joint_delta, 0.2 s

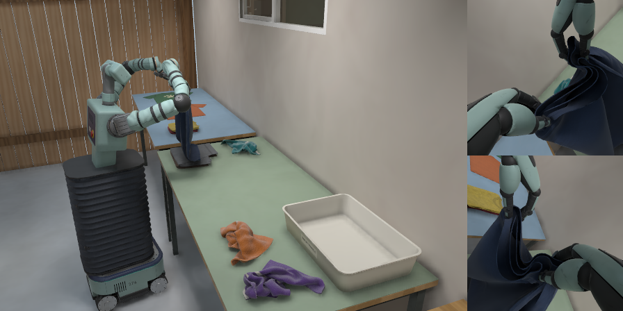R joints 107 51 -45 104 126 -121 93, 468 -56 408, -1 -2 -100, 91 42 -2, 0, tips 15 51 100, 18 64 105, 3 62 105. L joints 128 67 -77 112 123 -90 91, 460 74 400, -1 -7 -100, -97 25 -1, 0, tips 13 -52 100, 18 -64 105, 4 -64 105. Torso joints 216. Base. Camera -311 -2133 939, 43 82 -38, 88 -48 -3

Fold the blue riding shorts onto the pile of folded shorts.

R481499519481476504449500t502518488i499481496m500489496 L502476493476481500513500t504483488i499520495m500509497 B500500500
